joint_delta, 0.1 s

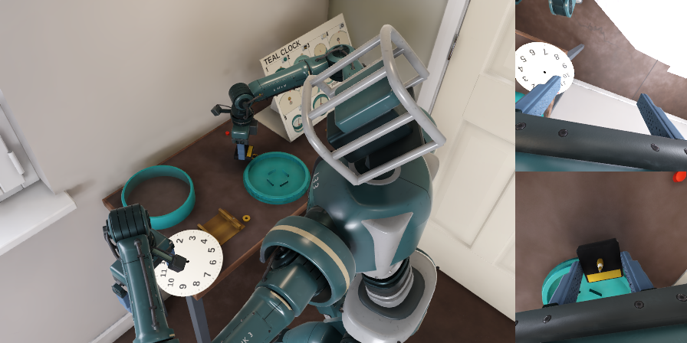R joints 92 37 -103 91 -88 78 27, 499 -176 65, 0 0 -100, 46 -89 0, 55. L joints 37 89 -12 123 104 -111 36, 306 391 240, 0 0 -100, 0 100 0, 110. Torso joints 335. Base. Camera -155 643 1093, 40 -55 -74, -81 -58 -1

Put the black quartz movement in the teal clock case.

R506528496568493504631488 L500501500501500501500500 B500500500
